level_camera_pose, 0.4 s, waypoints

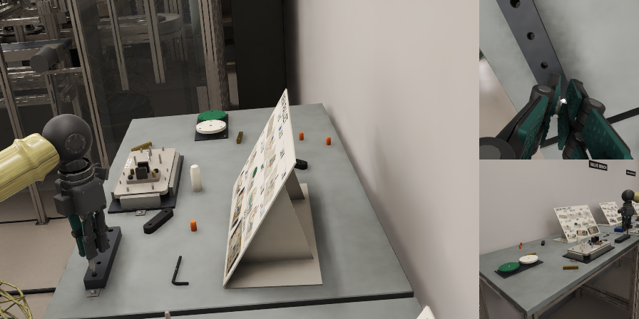R -339 582 910, 1 100 0, 78 0 -62, 10. Base. Camera 672, -3 42 91, 100 8 0
R415645477501600500578500438010 B500500500

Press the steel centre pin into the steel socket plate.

R417633488500600500578500438000
